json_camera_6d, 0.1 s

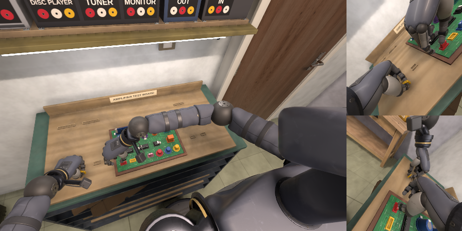R -232 192 680, -11 62 78, -93 20 -30, 11, tips 15 29 123, 15 67 125, 7 42 72, -10 41 63, -22 40 57. L -368 227 665, -11 58 81, 6 82 -57, 0, tips 15 -39 124, 16 -56 125, 6 -44 69, -10 -40 60, -20 -39 55. Camera 739, 11 -61 -78
{"right": {"position": [-0.232, 0.192, 0.680], "rotation": [0.341, 0.762, -0.551, -0.933, 0.203, -0.296], "gripper": 0.011, "thumb": [0.015, 0.029, 0.123], "index": [0.015, 0.067, 0.125], "middle": [0.007, 0.042, 0.072], "ring": [-0.010, 0.041, 0.063], "little": [-0.022, 0.040, 0.057]}, "left": {"position": [-0.368, 0.227, 0.665], "rotation": [0.992, 0.011, 0.126, 0.063, 0.818, -0.572], "gripper": 0.000, "thumb": [0.015, -0.039, 0.124], "index": [0.016, -0.056, 0.125], "middle": [0.006, -0.044, 0.069], "ring": [-0.010, -0.040, 0.060], "little": [-0.020, -0.039, 0.055]}}

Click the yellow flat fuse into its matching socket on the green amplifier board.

{"right": {"position": [-0.234, 0.204, 0.698], "rotation": [0.341, 0.761, -0.552, -0.934, 0.205, -0.293], "gripper": 0.012, "thumb": [0.015, 0.027, 0.124], "index": [0.015, 0.066, 0.125], "middle": [0.007, 0.043, 0.074], "ring": [-0.010, 0.041, 0.064], "little": [-0.022, 0.040, 0.059]}, "left": {"position": [-0.370, 0.227, 0.666], "rotation": [0.992, 0.009, 0.124, 0.064, 0.817, -0.573], "gripper": 0.000, "thumb": [0.016, -0.047, 0.121], "index": [0.017, -0.048, 0.122], "middle": [0.006, -0.044, 0.066], "ring": [-0.010, -0.041, 0.058], "little": [-0.021, -0.039, 0.053]}}
